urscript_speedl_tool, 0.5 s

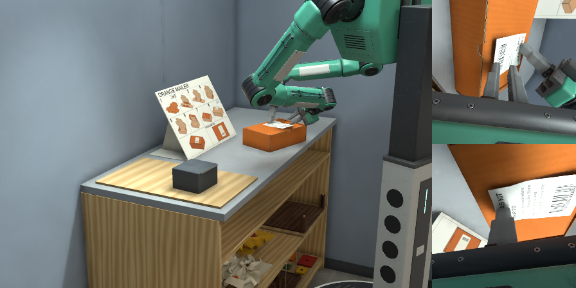R 234 640 2400, -28 92 -26, 68 0 -73, 0. L 318 617 2316, -56 57 60, -38 -82 43, 12. Base. Camera 730, 0 30 95, 100 0 0

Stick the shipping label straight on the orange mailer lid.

speedl(in_tool([0.001, 0.022, 0.001, 0.00, 0.00, 0.00]), a=5) # right
rq_move(254) # right
speedl(in_tool([0.000, -0.117, 0.033, 0.00, 0.00, 0.00]), a=5) # left
rq_move(227) # left
set_base([0.000, 0.000, 0.000])
